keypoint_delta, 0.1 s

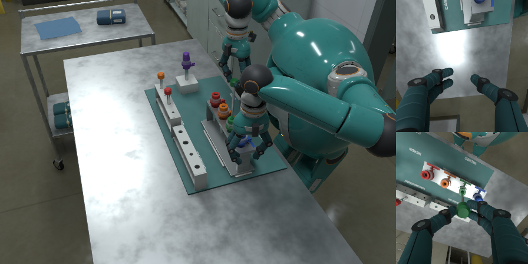R 111 632 974, 1 100 -1, 74 -2 -68, 17, tips 0 -17 145, 12 16 146, -12 18 147. L 129 694 707, -1 100 0, 99 1 15, 32, tips 0 25 145, 12 -24 147, -12 -24 146. Base. Camera 945, 0 65 76, 100 0 0

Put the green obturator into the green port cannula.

R500535500511499490489499510t500515494i500489496m500488496 L500500500504500501495500499t500500500i500500500m500500500 B500500500
